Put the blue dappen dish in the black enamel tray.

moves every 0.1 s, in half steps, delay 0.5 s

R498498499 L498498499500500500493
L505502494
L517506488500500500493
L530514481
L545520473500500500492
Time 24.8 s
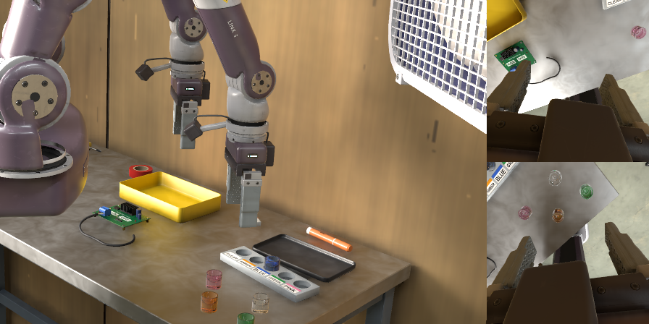C518 R508622551500600500521500402094e472509531 L479613623500600500522500403095e444496612

L556528465
L565534461501500498493
L570538459
L568540458498500499493
L567544460
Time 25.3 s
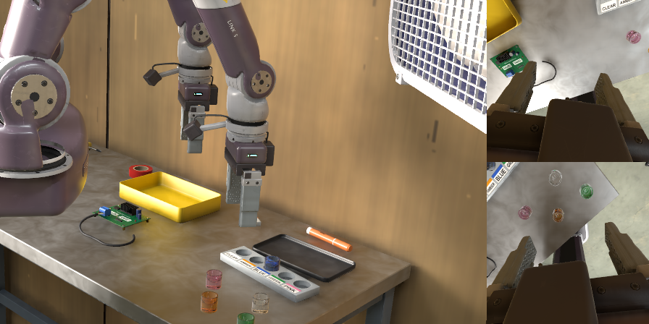C518 R508622552500600500521500402094e472509531 L484616620500600500522500403072e448498611

L566546462
L565548461
L562552462
L560558465
L556562470
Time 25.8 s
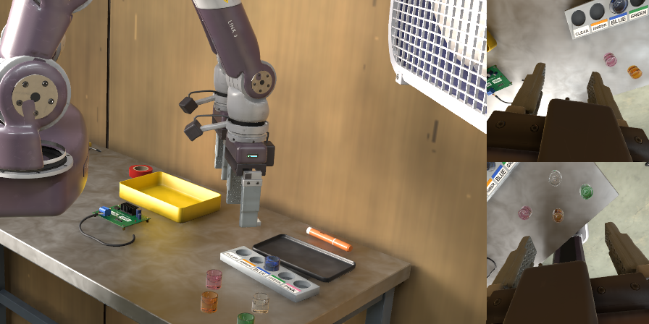C518 R508622551500600500521500402094e472509531 L503626610499600500523500403059e463509606

L545562473
L535558480
L521548486
L511532492
L504518496
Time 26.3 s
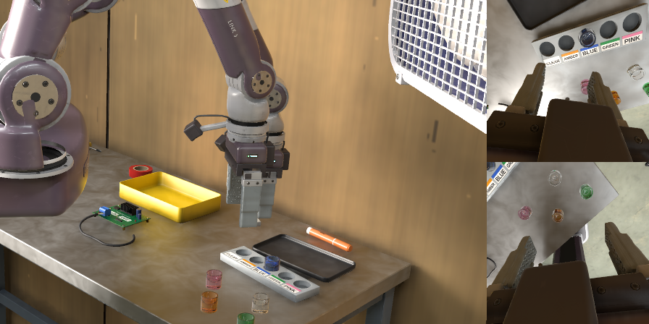C518 R508622551500600500521500402094e472509531 L520642600499600500523500403059e477527600

L501506498501500498500
hold
hold
L497498501
hold
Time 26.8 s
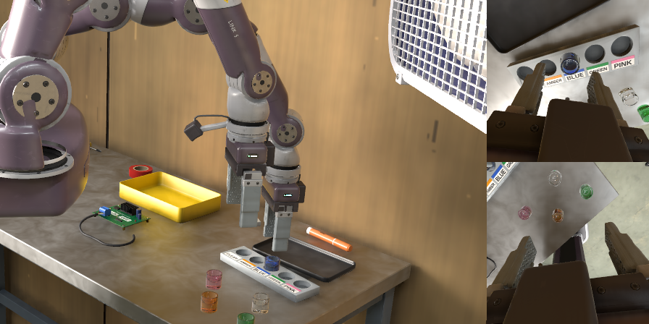C518 R508622551500600500521500402094e472509531 L528655595499600500523500403059e484543597

hold
L497496501
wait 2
L496500500
L496508498
L497518496
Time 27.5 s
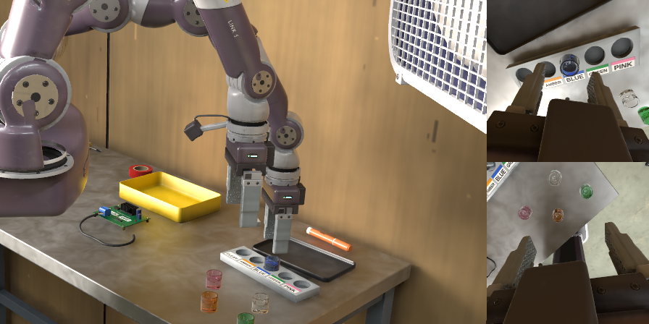C518 R508622551500600500521500402094e472509531 L528655595500600500523500403059e484543597

L498526495
L497532496
L495532497
L496526498
L498518499
L498510499
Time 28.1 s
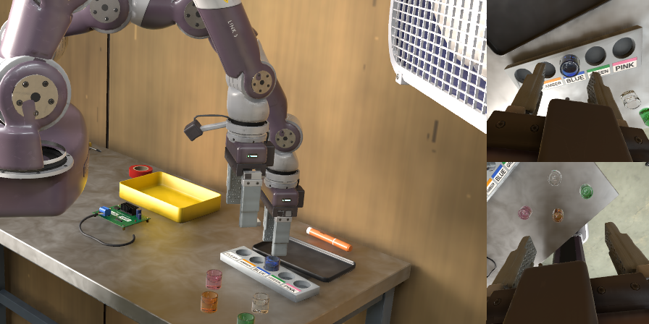C518 R508622551500600500521500402094e472509531 L527657595500600500523500403059e484545597

L498504499
hold
hold
L498498499500500500464
hold
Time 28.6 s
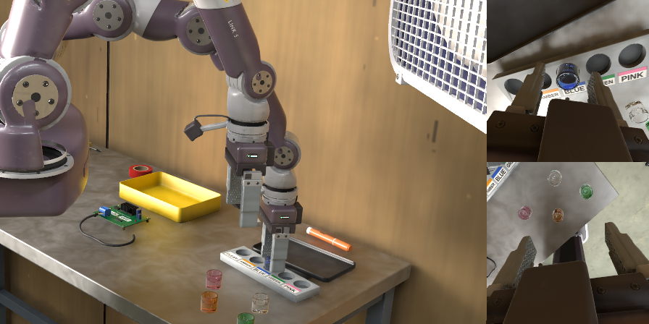C518 R508622551500600500521500402094e472509531 L527665595500600500523500403059e486552596

hold
hold
hold
hold
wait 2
L497498501500500500492
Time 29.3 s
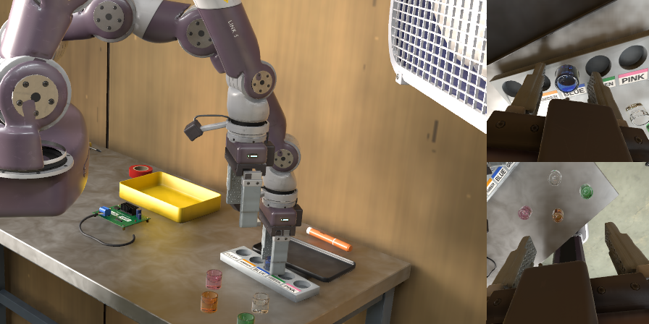C518 R508622551500600500521500402094e472509531 L527666594500600500523500403059e486552596

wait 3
L498490499
L498482499
L498472499
L499462502
L504454509
L513450518500500500500
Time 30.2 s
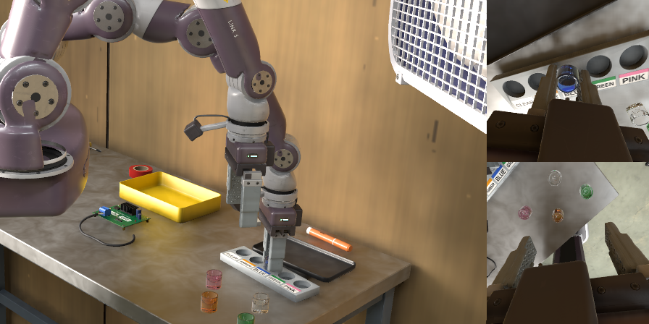C518 R508622551500600500521500402094e472509531 L527666595500600500523500403029e486552596

L529456535
L541470552
L548488560
L550506561
L542524550
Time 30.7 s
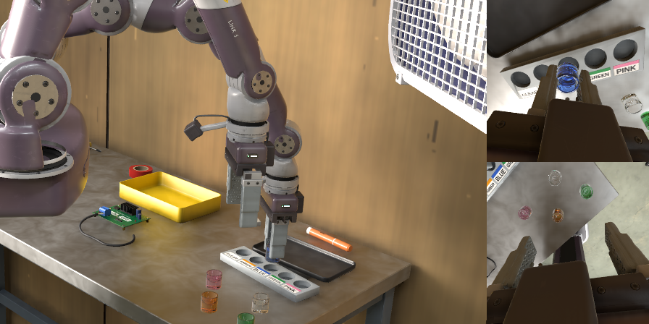C518 R508622551500600500521500402094e472509531 L528658595500600500523500403029e485546597

L528536537
L518540522
L509538509
L503532504
L499520502
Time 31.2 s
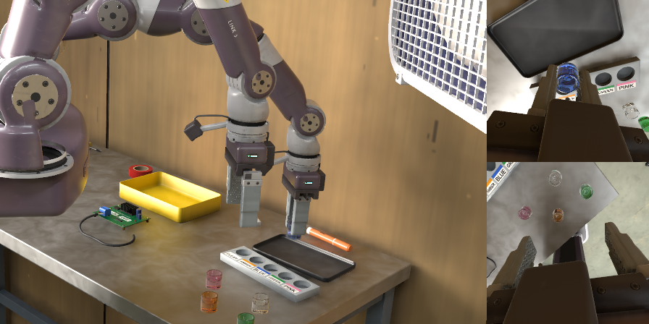C518 R508622551500600500521500402094e472509531 L539652609499600500522500403029e486550605

L498510499
hold
L496498498
hold
hold
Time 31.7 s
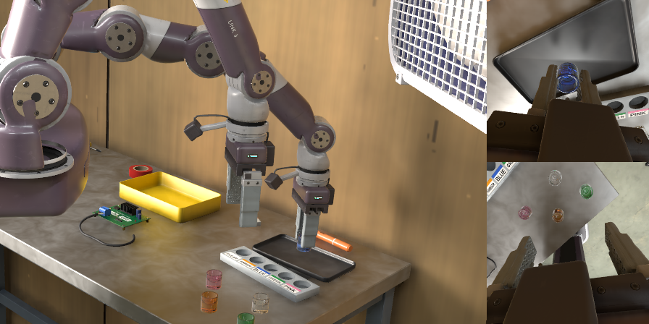C518 R508622551500600500521500402094e472509531 L544662615500600500523500403029e488565608

L498502499
L498508499
L496510498
L498508499
L498506499
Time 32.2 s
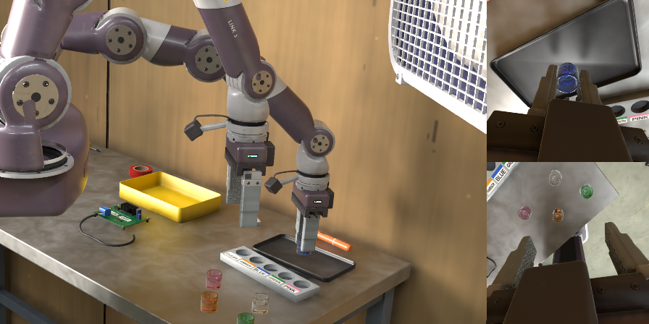C518 R508622551500600500521500402094e472509531 L544664615500600500523500403029e488566608

L497504501
L497502501
L498502499
L496504498
L498498499
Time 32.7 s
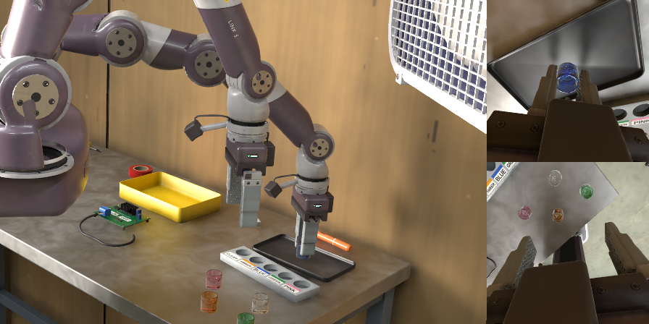C518 R508622551500600500521500402094e472509531 L544666615500600500523500403029e488569608

hold
L498498499
hold
hold
hold
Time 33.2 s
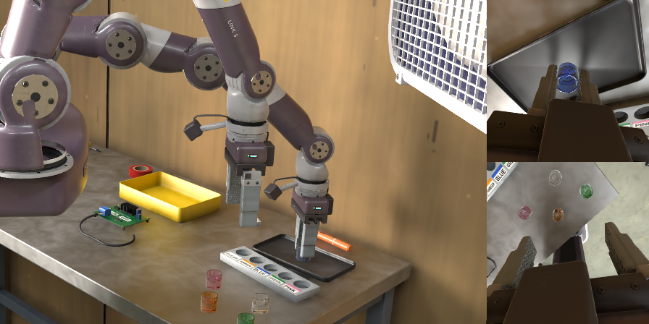C518 R508622551500600500521500402094e472509531 L545667615500600500523500403029e488570608

L496498498500500500529
hold
hold
hold
L497492501
L497476501
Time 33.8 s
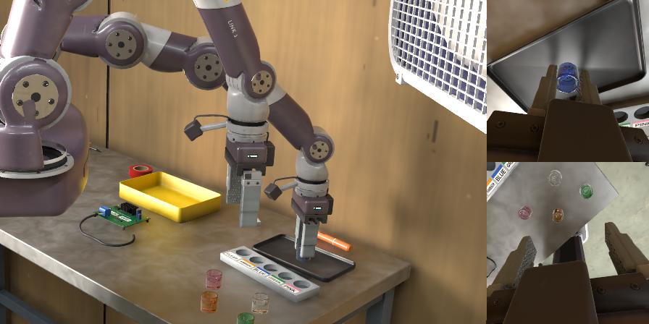C518 R508622551500600500521500402094e472509531 L544667615500600500523500403029e488570608

L494458499
L486434497
L479416496
L467410495
L460418495
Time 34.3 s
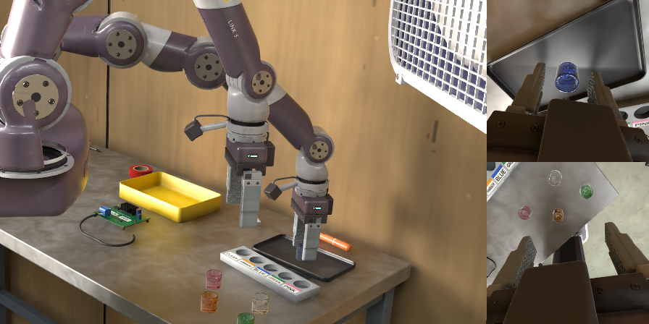C518 R508622551500600500521500402094e472509531 L544667615500600500523500403058e488569608

L462438496
L470460496
L483480498
hold
hold
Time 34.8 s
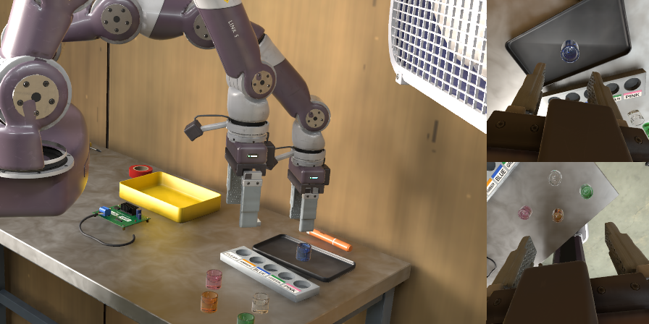C518 R508622551499600500521500402094e472509531 L539646614501600500523500403058e484542608

hold
hold
hold
L499498497
hold
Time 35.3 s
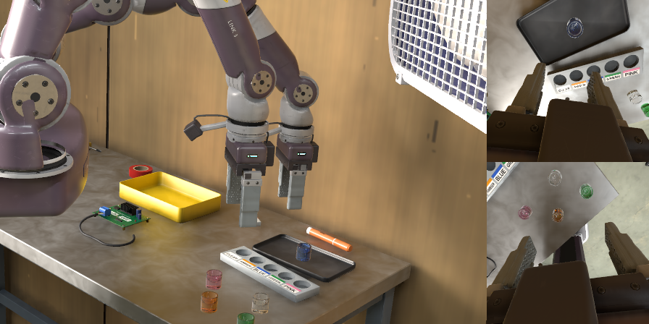C518 R508622551500600500521500402094e472509531 L534639614500600500523500403058e482536608

hold
hold
hold
hold
hold
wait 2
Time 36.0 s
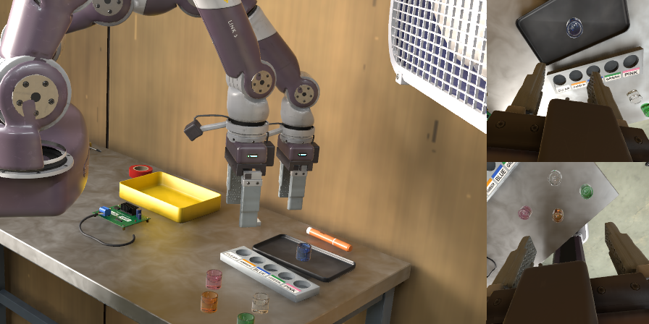C518 R508622551500600500521500402094e472509531 L534639614500600500523500403058e482536608

hold
hold
hold
hold
hold
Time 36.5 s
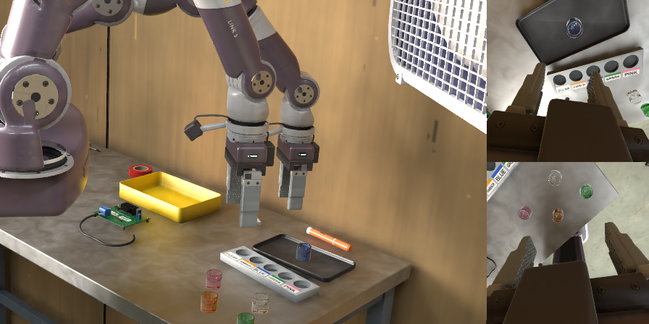C518 R508622551500600500521500402094e472509531 L534639614500600500523500403058e482536608

done
